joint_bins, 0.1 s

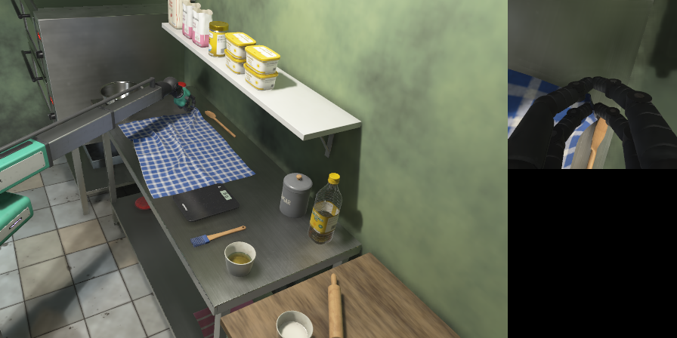R joints -77 291 293 3 -46 3, 328 1201 46, 13 68 -72, 24 68 69, 0, tips 18 -4 148, 18 6 149, -18 8 149, -18 -6 149. Torso joints 794. Camera 1059 -688 1039, -15 81 -56, 97 24 9

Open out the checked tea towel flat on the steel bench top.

128 127 127 128 130 128 0 128 128 128 128 128 128 128 128 128 128 128 128 124
